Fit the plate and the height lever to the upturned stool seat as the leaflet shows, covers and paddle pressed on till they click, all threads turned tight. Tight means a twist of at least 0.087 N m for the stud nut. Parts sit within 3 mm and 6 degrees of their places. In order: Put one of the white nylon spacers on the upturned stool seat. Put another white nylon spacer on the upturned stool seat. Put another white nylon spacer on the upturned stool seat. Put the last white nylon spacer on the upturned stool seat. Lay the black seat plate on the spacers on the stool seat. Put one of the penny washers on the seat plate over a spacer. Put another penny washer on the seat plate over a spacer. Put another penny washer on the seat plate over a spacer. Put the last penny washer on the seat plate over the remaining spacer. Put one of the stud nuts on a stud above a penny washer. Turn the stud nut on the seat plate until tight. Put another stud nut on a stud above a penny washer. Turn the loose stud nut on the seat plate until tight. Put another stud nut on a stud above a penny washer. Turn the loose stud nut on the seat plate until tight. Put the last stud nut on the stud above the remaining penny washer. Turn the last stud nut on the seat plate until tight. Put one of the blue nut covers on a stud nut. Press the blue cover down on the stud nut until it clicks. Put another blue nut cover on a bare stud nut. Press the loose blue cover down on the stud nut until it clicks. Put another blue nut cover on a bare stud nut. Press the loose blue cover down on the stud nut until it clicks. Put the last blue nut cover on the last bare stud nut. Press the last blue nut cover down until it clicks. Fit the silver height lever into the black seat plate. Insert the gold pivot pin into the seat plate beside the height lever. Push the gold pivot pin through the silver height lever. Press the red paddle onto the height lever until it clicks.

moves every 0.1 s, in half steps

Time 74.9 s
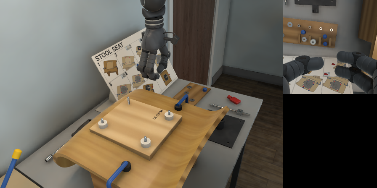C533 R508609447500600499443500418021t500477659i515521661m485520660e610478439

R529590546502494501500
R529592542502494501500
R528588539
R524578535502496501500
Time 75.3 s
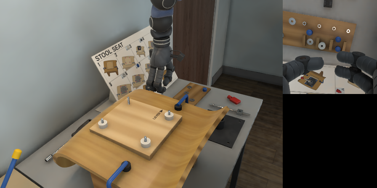C533 R514630457500600500446500416021t500477659i515521661m485520660e609486443

R520566530502496501500
R514554520
R508540509
R503520502
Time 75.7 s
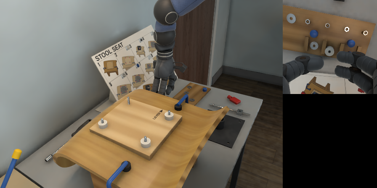C533 R517643461500600500448500415021t500477659i515521661m485520660e607492446

hold
hold
hold
hold
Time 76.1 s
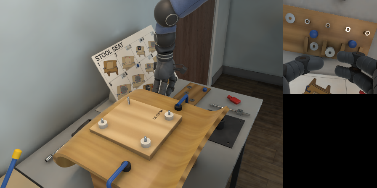C533 R517643461500600500448500415021t500477659i515521661m485520660e607492446

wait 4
R501496498
hold
hold
R504514498
R505530499
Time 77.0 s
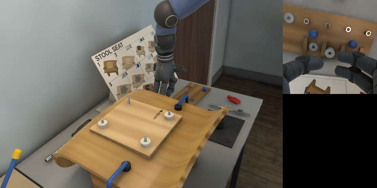C533 R517646461500600500448500415021t500477659i515521661m485520660e606493446

R505538499500498500500
R504534500
R504526498500500500500
R502516497
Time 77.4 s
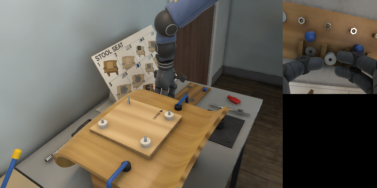C533 R517653461500600500448500415021t500477659i515521661m485520660e604497448

R502508497
R503500499
hold
hold
Rm500501500
hold
Rt500500501
hold
hold
hold
Rt500499501
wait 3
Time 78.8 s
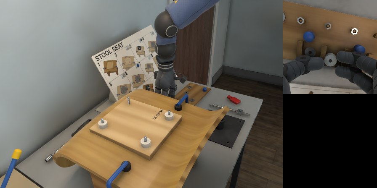C533 R517654461500600500448500415021t500478658i515521661m485521660e603498448

Rt500504501i500494500m500495500
Rt500504500
Rt500504500i500494499m500495500
Rt500503500i500494499m500495500
